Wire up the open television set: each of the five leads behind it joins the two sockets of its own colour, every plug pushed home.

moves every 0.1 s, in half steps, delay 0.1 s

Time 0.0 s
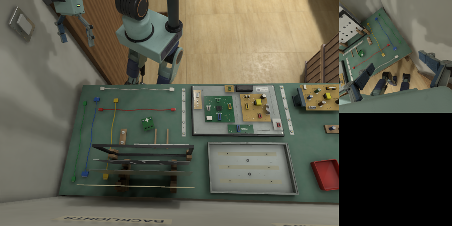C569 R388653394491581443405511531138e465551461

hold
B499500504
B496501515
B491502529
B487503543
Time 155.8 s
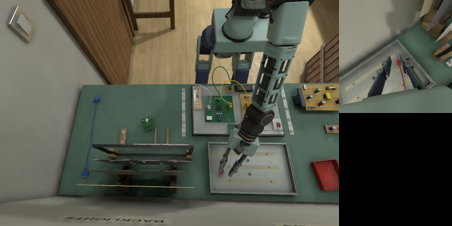C569 R548699260472577442410499543031e567574352

R497518497500506500500
R498512499500502500500
R501506498500500500500
hold
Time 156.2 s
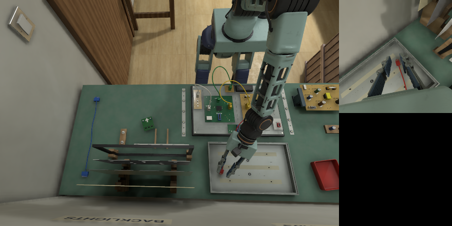C569 R547702260471577443411500545031e567577350

hold
hold
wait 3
R502516507500500500494
R502530510501500498500
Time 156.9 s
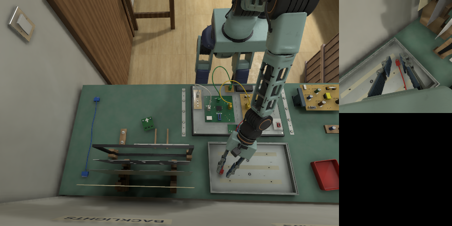C569 R548703260471577443411500545029e567577350

R502536510
R500532506
R502524504
R503512500
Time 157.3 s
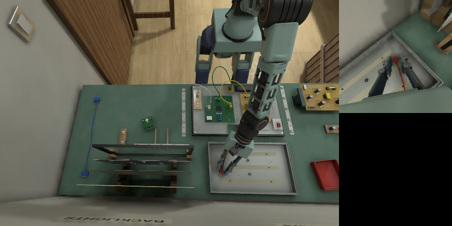C569 R548710262471577444411500545025e564581347

R500506500
hold
hold
R500498500500500500483
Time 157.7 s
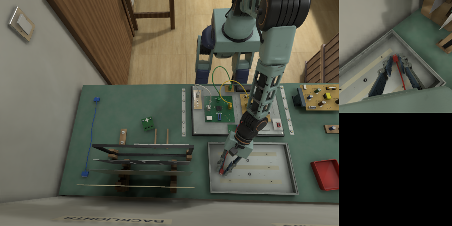C569 R548711262471577444411500545025e564582347

hold
hold
hold
hold
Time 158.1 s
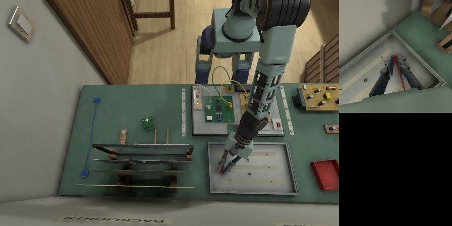C569 R548711262471577444411500545015e564582347

hold
hold
hold
R502480501500500503500
R505458504502496507500
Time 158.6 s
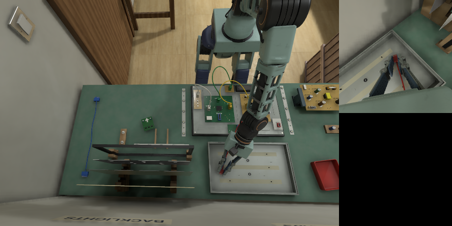C569 R548709262471577443411500545015e565581348

R509436508503492515500
R517426511503486524500
R524422515504482529500
R527420518507482532500
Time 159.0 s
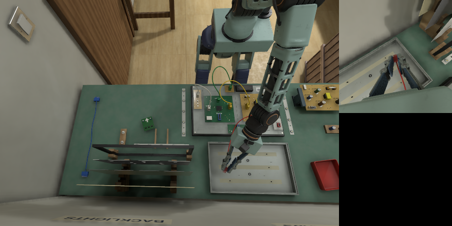C569 R552694264465573442408485536015e574571355

R530426520509482533500
R536430522509480533500
R538436527511480533500
R542440528513482532500
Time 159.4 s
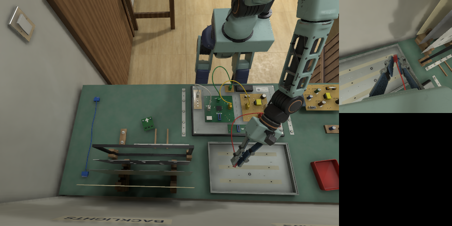C569 R559678269456567440411460521015e582563365

R545448527515482531500
R549452528517480530500
R550458531520480530500
R551462532521482528500
